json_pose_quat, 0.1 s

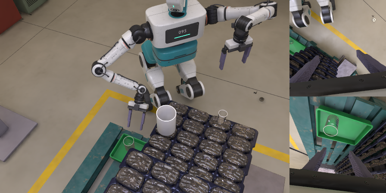R 330 -394 244, 54 -40 -74, 59 81 0, 78. L 397 196 667, 0 0 -100, 0 100 0, 128. Camera 1215 -509 1641, -62 14 -78, 31 95 -7
{"right": {"position": [0.330, -0.394, 0.244], "rotation": [0.342, 0.290, 0.886, -0.113], "gripper": 0.078}, "left": {"position": [0.397, 0.196, 0.667], "rotation": [0.000, 0.000, -1.000, 0.000], "gripper": 0.128}}

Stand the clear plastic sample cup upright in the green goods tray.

{"right": {"position": [0.354, -0.391, 0.292], "rotation": [0.337, 0.271, 0.896, -0.104]}}
